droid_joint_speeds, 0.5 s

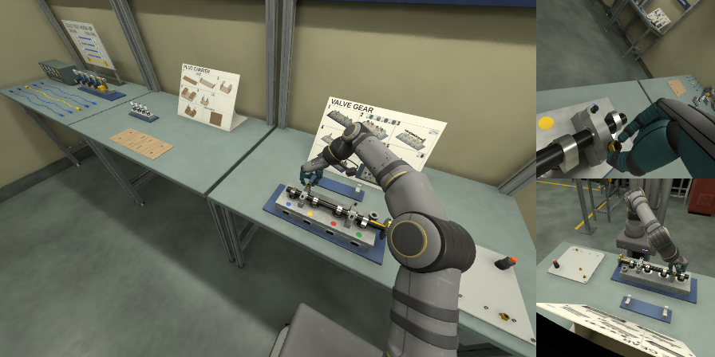R joints -8 46 31 55 15 78 -85, 481 302 108, 0 -1 -100, -37 93 -1, 7, tips 13 25 105, 13 53 105, 5 36 62. Torso joints 451. Base. Camera 12 199 596, 61 34 -71, 49 -87 0

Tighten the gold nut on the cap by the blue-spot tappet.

[-0.02, 0.05, 0.00, -0.08, -0.01, 0.06, -0.02, 1.00, 0.002, 0.013, -0.003, 0.002, -0.015, -0.003, 0.000, 0.000, -0.002, 0.000, 0.000, 0.000, 0.000]
